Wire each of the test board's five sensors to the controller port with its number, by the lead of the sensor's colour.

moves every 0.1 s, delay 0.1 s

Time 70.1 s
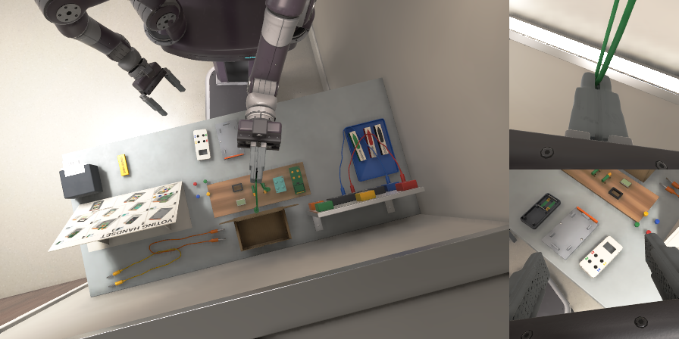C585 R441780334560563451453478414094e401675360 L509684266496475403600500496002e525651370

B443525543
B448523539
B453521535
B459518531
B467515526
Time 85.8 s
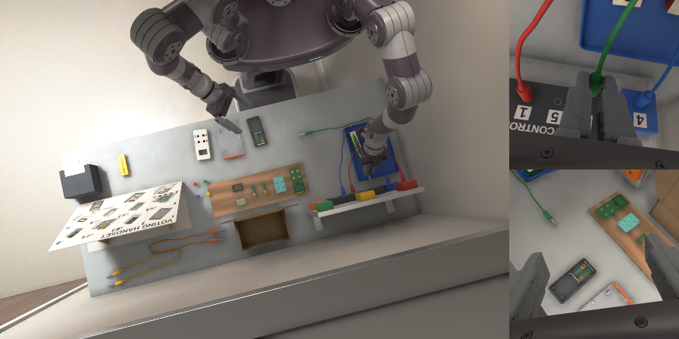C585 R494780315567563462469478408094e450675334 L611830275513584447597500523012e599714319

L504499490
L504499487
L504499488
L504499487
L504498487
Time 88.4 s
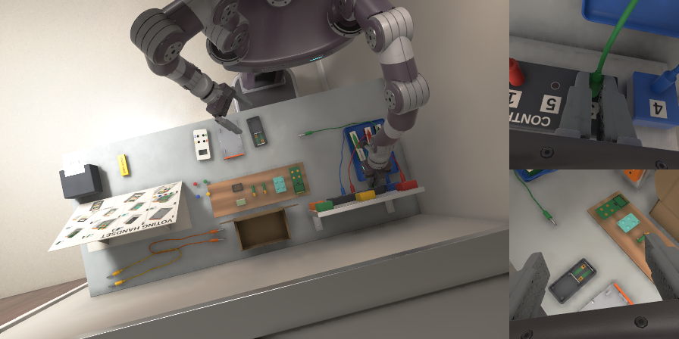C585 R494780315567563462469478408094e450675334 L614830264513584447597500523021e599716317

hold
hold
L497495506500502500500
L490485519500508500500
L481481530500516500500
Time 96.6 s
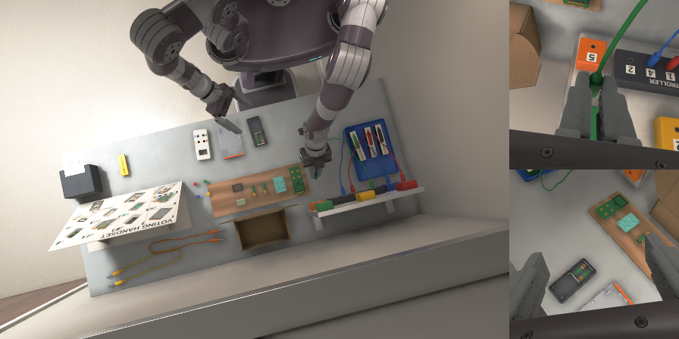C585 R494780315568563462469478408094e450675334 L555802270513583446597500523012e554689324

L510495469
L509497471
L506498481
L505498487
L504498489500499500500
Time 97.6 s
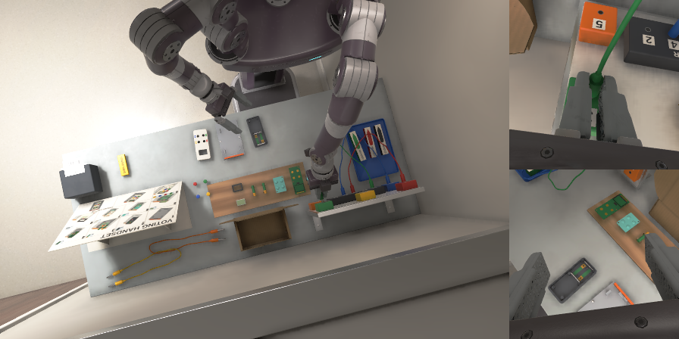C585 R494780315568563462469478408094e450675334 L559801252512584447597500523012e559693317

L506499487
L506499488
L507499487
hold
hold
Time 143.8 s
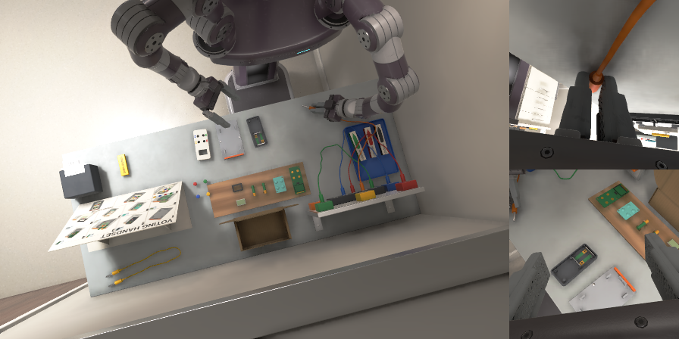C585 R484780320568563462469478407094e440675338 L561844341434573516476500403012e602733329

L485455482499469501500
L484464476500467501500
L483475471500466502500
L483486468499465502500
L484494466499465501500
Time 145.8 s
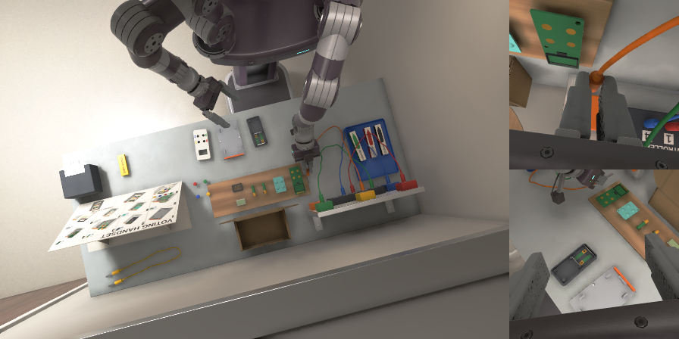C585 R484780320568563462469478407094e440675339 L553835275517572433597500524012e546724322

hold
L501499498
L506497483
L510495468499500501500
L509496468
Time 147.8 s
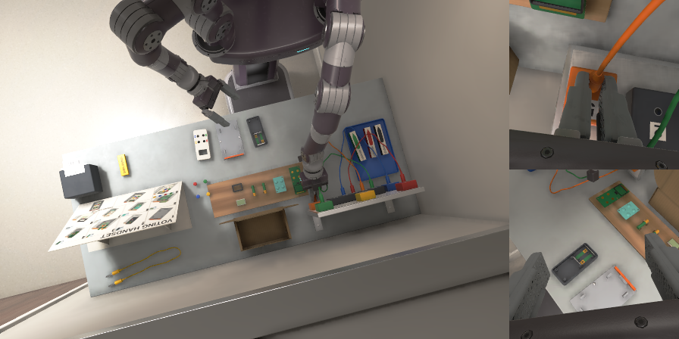C585 R484780321568563462469478408094e440675338 L559833250516574434597500523012e554729317

L503498493
L501499498
L500499501
L500499504
hold
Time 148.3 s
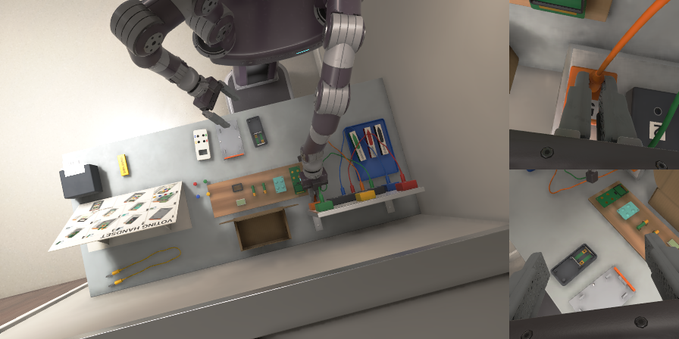C585 R484780320568563462469478407094e440675338 L559833250516572433597500524012e554729318

hold
hold
L500499502
hold
hold
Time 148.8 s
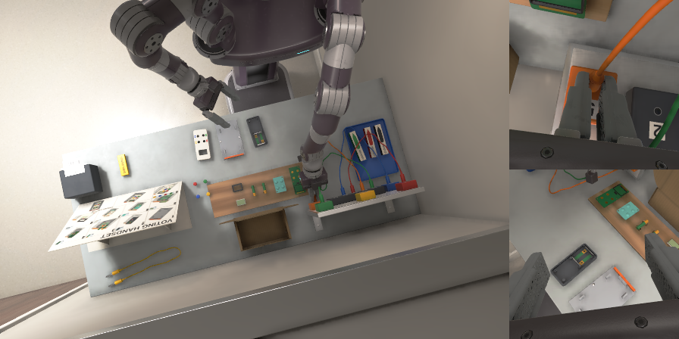C585 R484780320568563462469478407094e440675339 L559833250516572432597500524012e554729318

hold
L501499501
hold
hold
hold
L500499501500500500514
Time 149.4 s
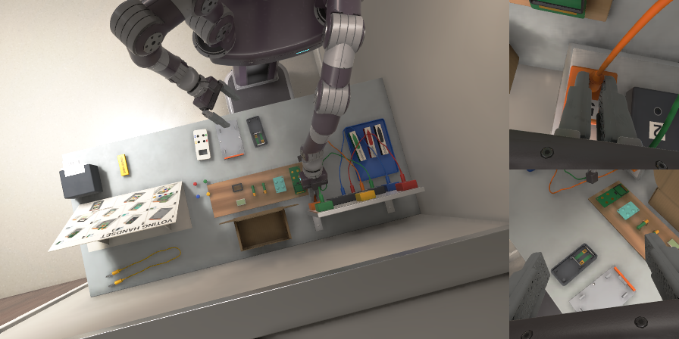C585 R484780320568563462469478408094e440675339 L559833250516572432597500524012e554729318

hold
hold
hold
L501499502
L498491513500501500500
L493479529500503500500
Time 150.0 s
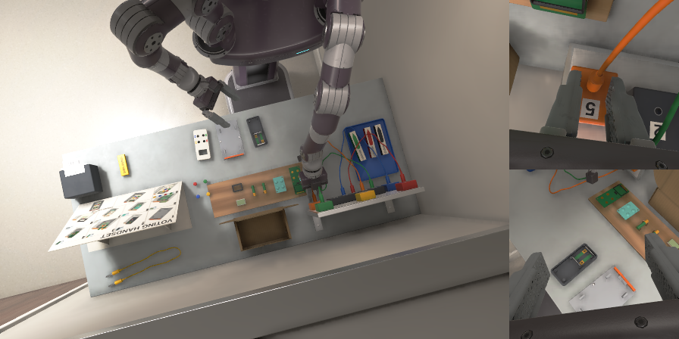C585 R484780320568563462469478407094e440675339 L559833250516572432597500524026e554729318

L487474541501508500500
L483477548502514500500
L483479551502518500500
L484479551502520501500
L493471544502521501500
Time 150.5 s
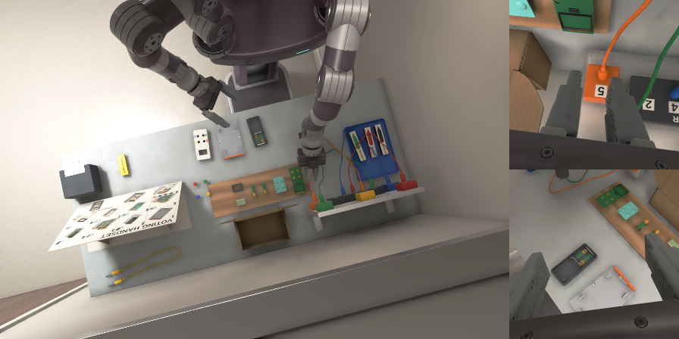C585 R484780320568563462469478407094e440675338 L552821274502573432600500502026e553709324

L504461534503522500500
L513453523503521500500
L518450516502520500500
L523450508502520500500
L527451502502521499500
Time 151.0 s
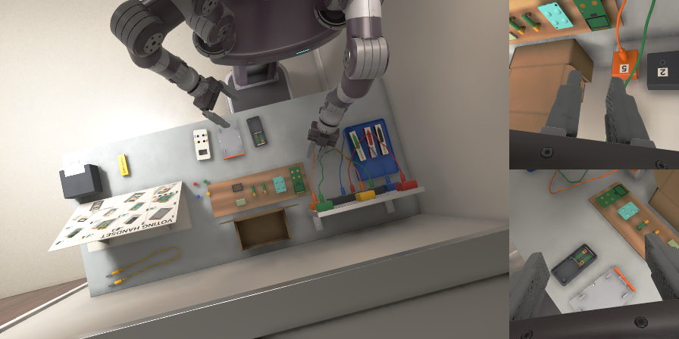C585 R484780320568563462469478407094e440675338 L556799287477576439594500465026e571684334

L531455494502520499500
L534458486502520499500
L536461482502519499500
L537462482501519498500
L527474488501514498500
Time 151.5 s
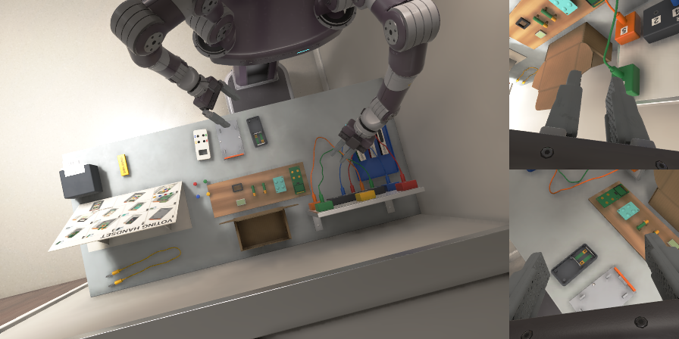C585 R484780320568563462469478408094e440675338 L570778282460578452577500437026e583671340

L513489496
L502497501
hold
hold
hold
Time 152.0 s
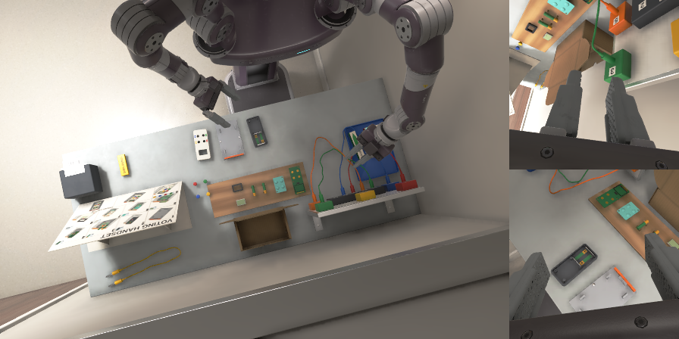C585 R484780320568563462469478408094e440675339 L578771279456579457569500428026e587670341

B501499499
B504495496
B509488489
B514480482
B520472476
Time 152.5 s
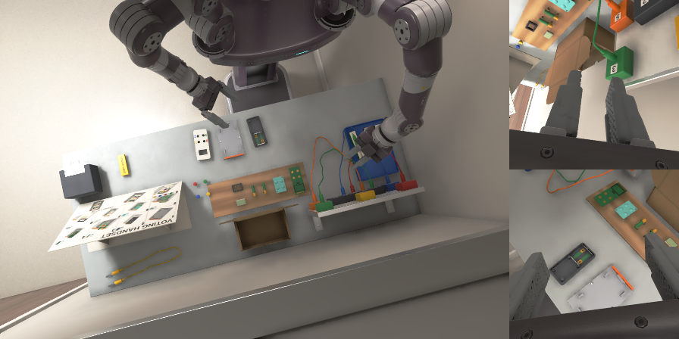C585 R482780319567563461468478408094e438675337 L575771277455579458568500427026e584670337

B525464470
B529458464
B532453459
B535449456
B537445453
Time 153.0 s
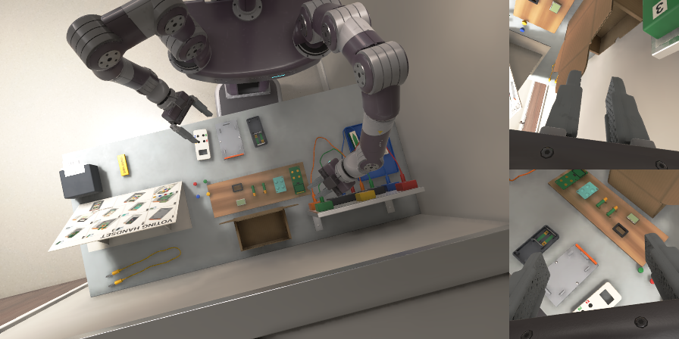C585 R453780304561563453456478413094e408675327 L539771249450579465557500418026e553670305

B538443451
B539442450
B539442451
B538443452
B536446454
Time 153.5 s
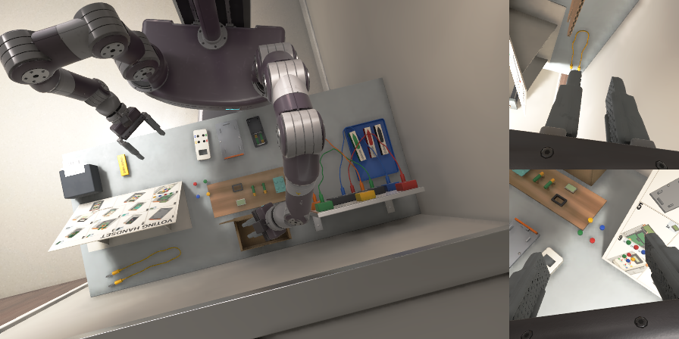C585 R410780290552563442441478423094e371675322 L485772220444579474542500409026e510670274

L501499502500500500500 B534450457
L502499502 B531454461
B527460465
B523467471
B519474477
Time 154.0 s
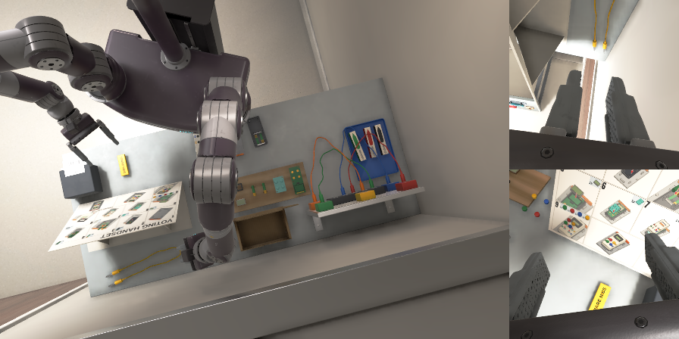C585 R374780285543563435430478432094e343675322 L438772205441579483528500404026e473670255

B514481484
B508489491
hold
hold
hold
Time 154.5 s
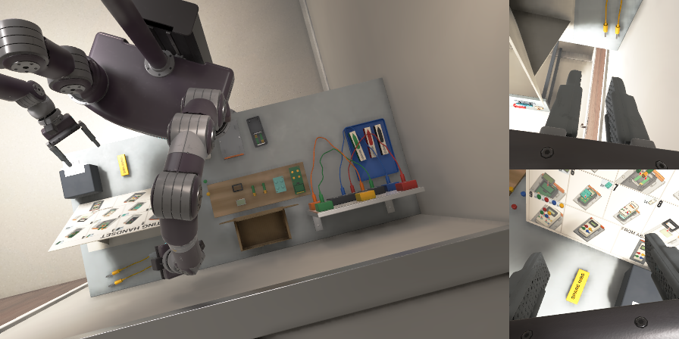C585 R365780285540563434427478435094e336674323 L425772202441579485524500403026e464670251

L501499501
hold
hold
hold
hold
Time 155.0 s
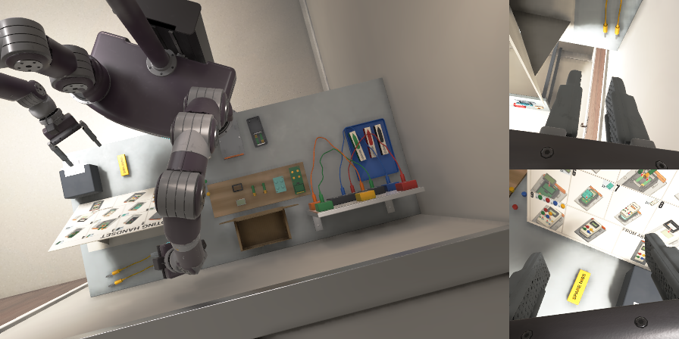C585 R365780285540563434427478435094e336675322 L425771202440579485524500403026e464670251

hold
L501522501
L500545500500500500497
L499555500
L500554500
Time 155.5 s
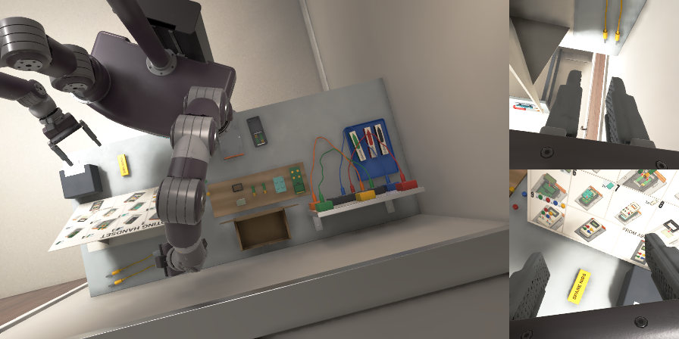C585 R365780285540563434427478435094e336675322 L425783202440579486524500403023e464681244

L501553501
L501551501
L501548501
L500546501499499500500
L500545501
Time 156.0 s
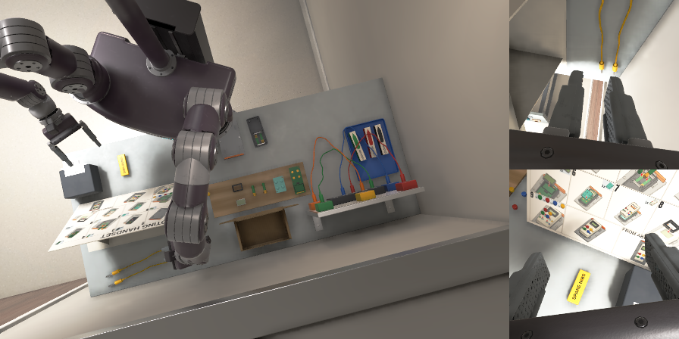C585 R365780285540563434427478435094e336675322 L425811202440579486523501403023e463703235

L500545501
L501544501500498500500
L501541501
L501526501
hold
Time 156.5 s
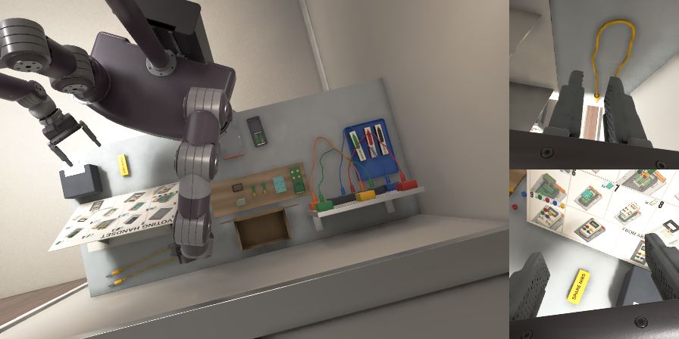C585 R365780285540563434427478435094e336675322 L425834202440579485525501403023e462723232

hold
hold
L487510498500498498500
L474520494500497497500
L472525493500497497500
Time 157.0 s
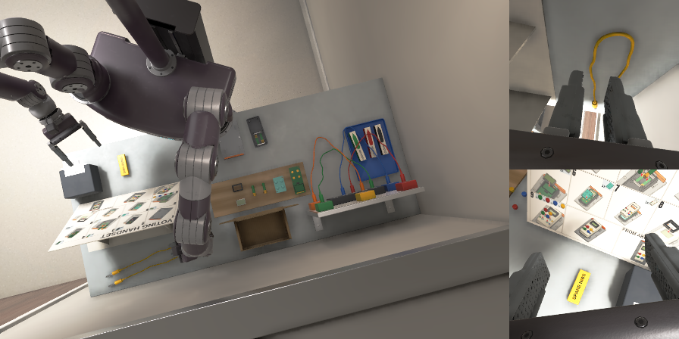C585 R365780285540563434427478435094e336675322 L421837201442580484527500404023e457727232

L479525495500497498500
L489516498
hold
hold
hold
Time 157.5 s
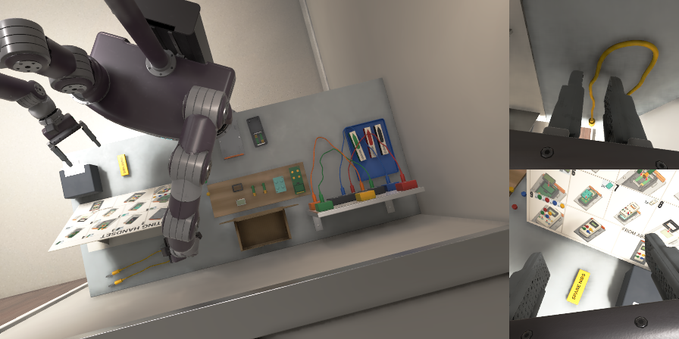C585 R365780285540563434427478435094e336675323 L413846199444581482530500405023e452734234

hold
L500501500
L500503501
L500505501
L501505501
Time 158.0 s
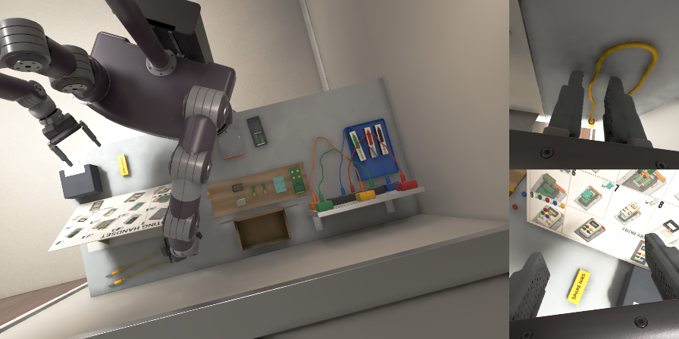C585 R365780285540563434427478435094e336675322 L413847199444581482530500405023e452736234

L501504501
L501499501
hold
hold
hold
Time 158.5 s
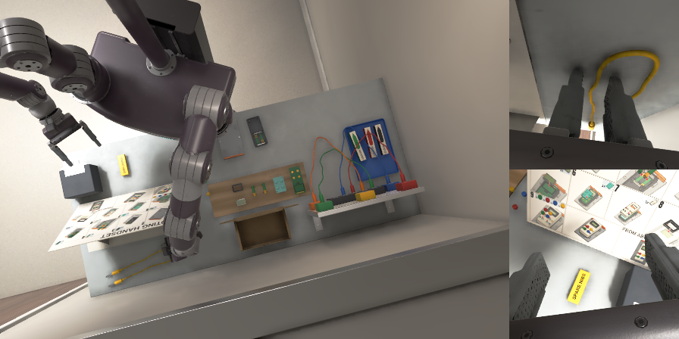C585 R365780285540563434427478435094e336675322 L413848199444581482530500405023e452736234

hold
hold
L500499500500500500477
hold
hold
L501499501
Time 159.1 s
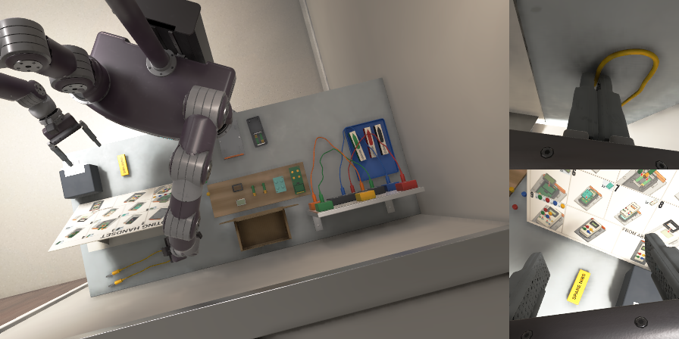C585 R365780285540563434427478435094e336675322 L413848199444581482530500405001e452736234

hold
hold
L500483500500499501500
L499467499
L498457497499499501500
L496453497499499502500
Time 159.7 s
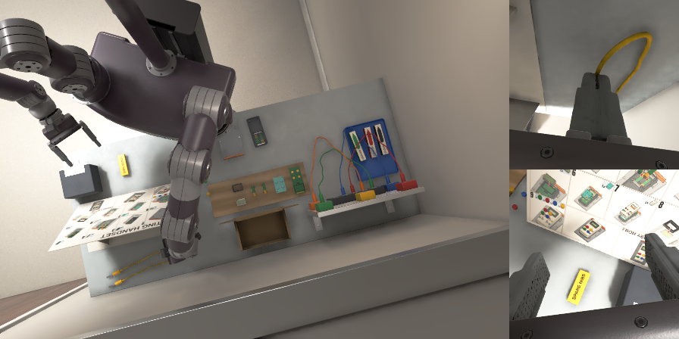C585 R365780285540563434427478435094e336675322 L413837198444581481531499405001e452726233

L493449496499499503500
L492448496500499504500
L491448495499498505500
L490448495499497505500
L489447495499497505500
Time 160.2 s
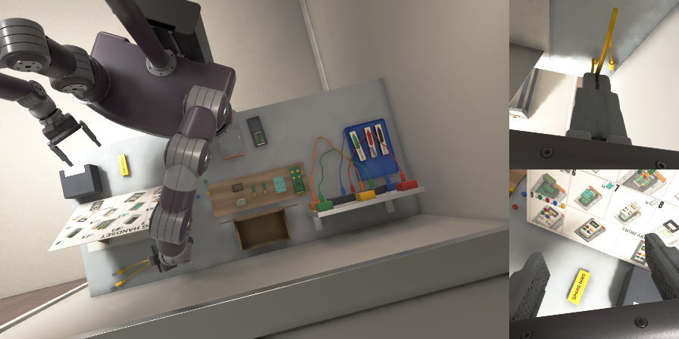C585 R365780285540563434427478435094e336675322 L409813195440577477535499406001e452707235

L488447495498497506500
L488448496498496506500
L489448496498495506500
L489447497497495507500
L490448497497494508500
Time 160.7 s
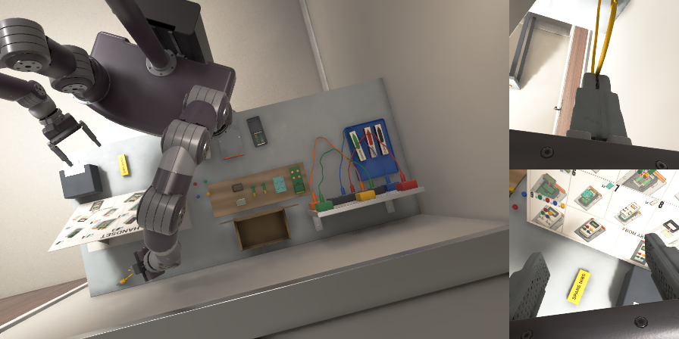C585 R365780285540563434427478435094e336675322 L402782192434568468543500410001e451683245

L492448498496492508500
L494448500495490508500
L496448501495490509500
L496448501495489509500
L497448501493489509500
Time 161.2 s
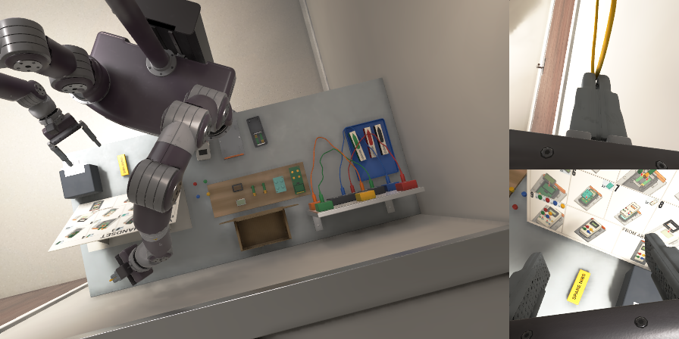C585 R365780285540563434427478435094e336675322 L399758192432556453557500418001e452670256

L497448503492489510500
L498448504491490511500
L499448506489490511500
L500451507488491511500
L501452508488491511500
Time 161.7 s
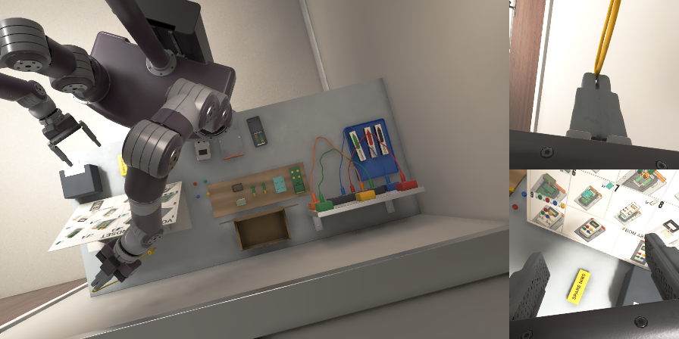C585 R365780285540563434427478435094e336675322 L398728194435531430573500432001e454657275

L501453508488491511500
L502453508487492511500
L502454509486492511500
L502454509486491510500
L502453509486491509500
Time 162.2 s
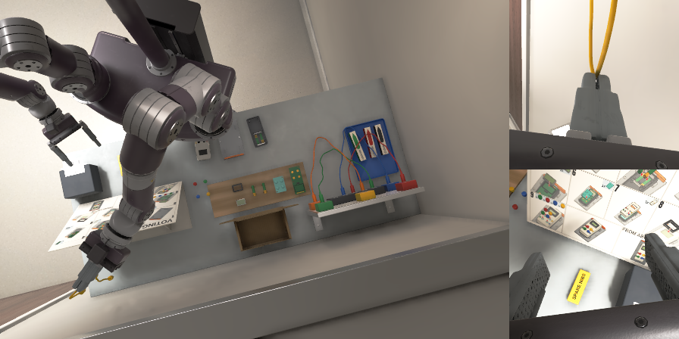C585 R365780285540563434427478435094e336675322 L398706198443504418582500443001e456653285

L502452510486492509500
L502453510485492509500
L503457509486492508500
L502473506491494505500
L501489503
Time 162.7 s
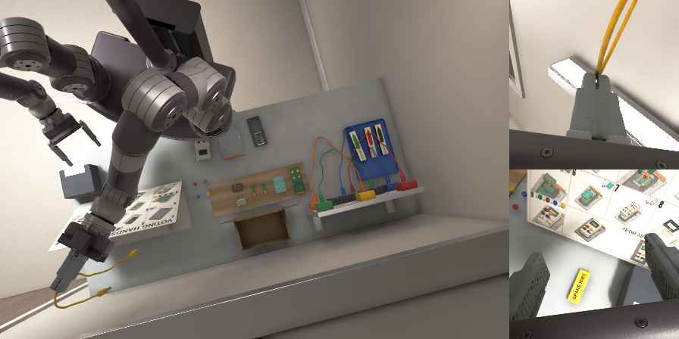C585 R365780285540563434427478435094e336675322 L399681203458475413590500457001e456651293

L501498500
hold
hold
hold
hold
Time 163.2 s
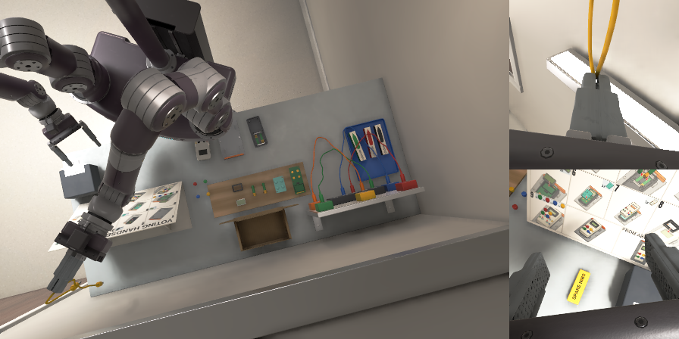C585 R365780285540563434427478435094e336675322 L399681203458474413590500457001e456651293

hold
hold
hold
hold
hold
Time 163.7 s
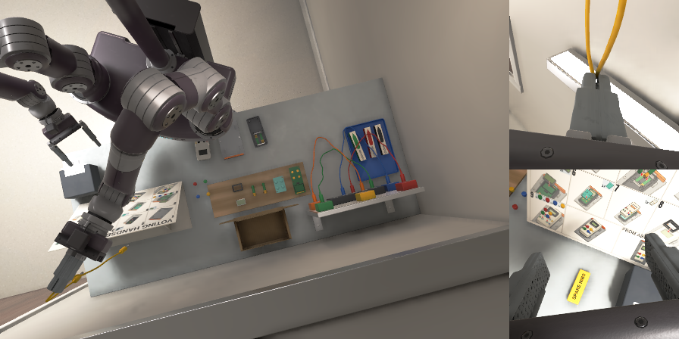C585 R365780285540563434427478435094e336675322 L399681203458474413590500457001e456651293

hold
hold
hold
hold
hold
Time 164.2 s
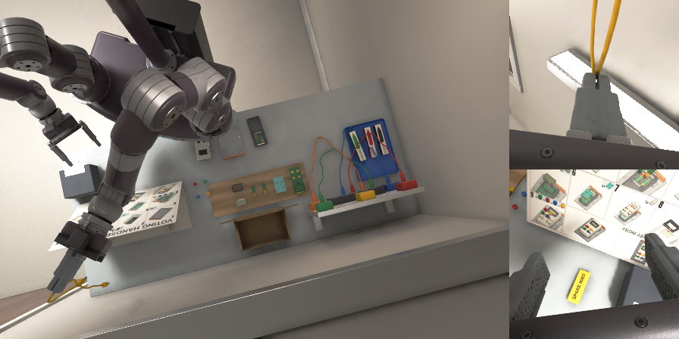C585 R365780285540563434427478435094e336675322 L399681203458474413590500457001e456651293

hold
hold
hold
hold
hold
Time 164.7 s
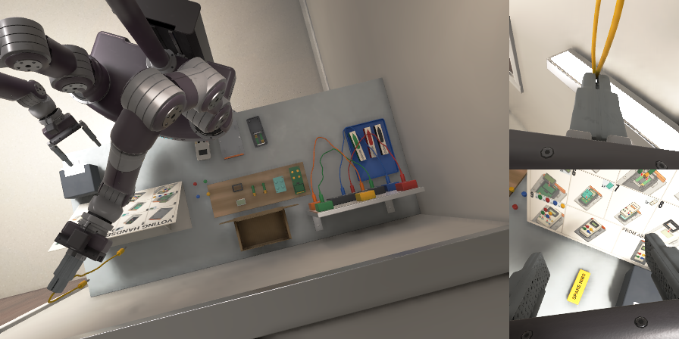C585 R365780285540563434427478435094e336675322 L399681203458474413590500457001e456651293

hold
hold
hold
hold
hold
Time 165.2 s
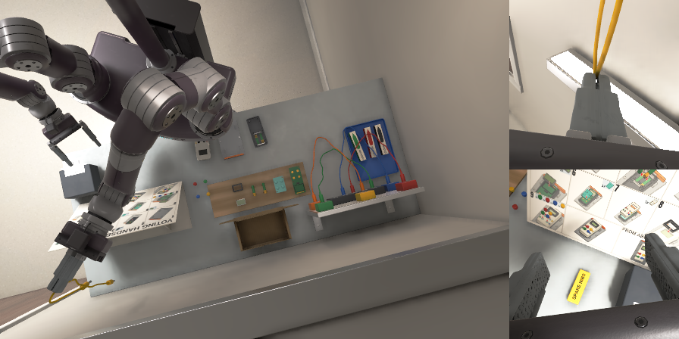C585 R365780285540563434427478435094e336675322 L399681203458474413590500457001e456651293

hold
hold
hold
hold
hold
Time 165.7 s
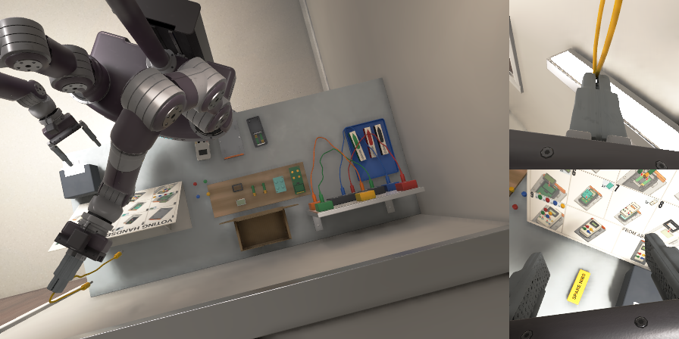C585 R365780285540563434427478435094e336675322 L399681203458474413590500457001e456651293

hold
B498501501
B493504504
B486507509
B479511513
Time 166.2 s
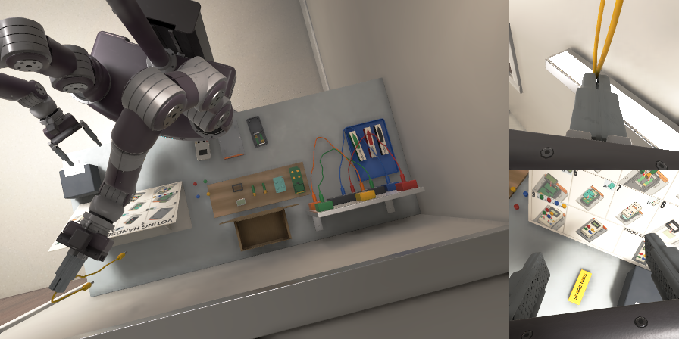C585 R367780286541563434428478434094e338675324 L401682204459474412591500458001e459651296

B472515517
B465519521
B459521525
B454523528
B449526530
